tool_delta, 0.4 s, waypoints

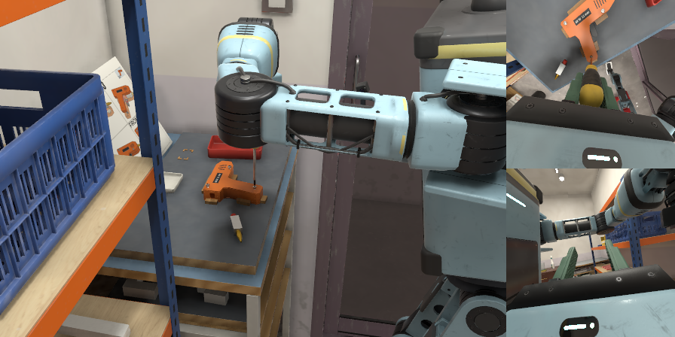R 191 436 991, -42 -48 -77, -87 -3 50, 52. L 2 490 1055, 0 100 0, 83 0 56, 29. Base. Camera 1571, 0 49 87, 100 0 0

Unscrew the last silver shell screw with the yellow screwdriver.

R500500500 L503497500499499606471 B500500500
